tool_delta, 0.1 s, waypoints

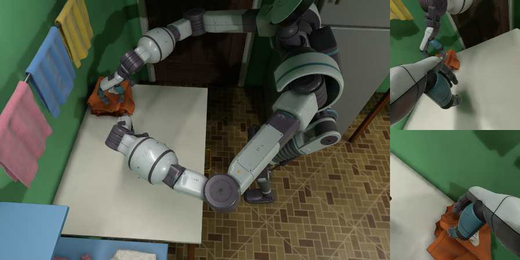R -392 1083 969, -5 100 -1, -99 -5 -10, 45, tips 21 25 153, 30 91 155, 6 91 154. L -284 1103 771, 1 98 18, 29 17 -94, 35, tips 21 -30 154, 30 -85 154, 6 -85 155. Base. Camera 1963, 1 81 59, 100 -1 0

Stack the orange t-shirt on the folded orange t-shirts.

R507499507501499509501t500500500i500500500m500500500 L500500500t500500500i500500500m500500500 B500500500
